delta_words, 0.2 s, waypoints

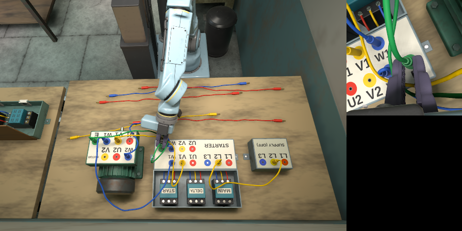R -63 680 191, -18 73 -66, -97 0 26, 10. Base. Camera 779, -4 92 40, 100 4 0

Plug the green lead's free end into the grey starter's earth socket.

R down 4 close 10 B500500500
